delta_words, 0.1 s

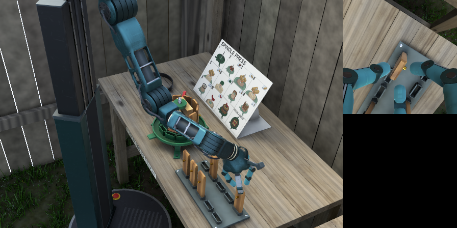R 250 1141 1020, 23 97 -8, -88 17 -45, 34, tips 0 -25 153, 22 13 152, -22 13 152. Base. Camera 1302, 0 63 78, 100 -1 0

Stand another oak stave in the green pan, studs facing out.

R down 9 close 1t500500500i500500500m500500500 B500500500
